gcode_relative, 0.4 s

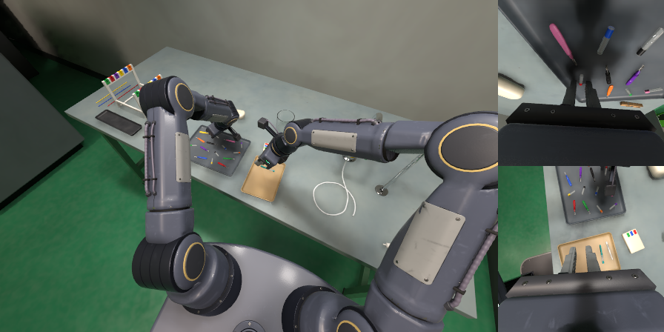R 453 130 139, 10 49 -87, 98 -19 0, 18. L 613 394 20, 21 46 -86, -91 42 0, 17. Camera 42 25 715, 54 19 -82, 33 -94 0

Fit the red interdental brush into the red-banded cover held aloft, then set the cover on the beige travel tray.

T2 G91 G1 X0.0 Y0.0 Z0.0 A0.0 B0.0 C0.0 S2.7
